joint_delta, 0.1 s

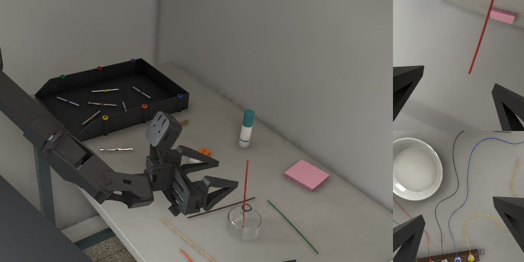R joints -45 5 101 0 77 -41, 314 -725 209, -4 4 -100, 8 100 4, 66. L joints 73 51 70 -107 52 130, 404 -112 167, 92 -38 -12, 37 92 -10, 66. Camera -118 -470 665, 65 52 -55, 67 -73 9

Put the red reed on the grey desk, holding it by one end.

L491532462478501502500
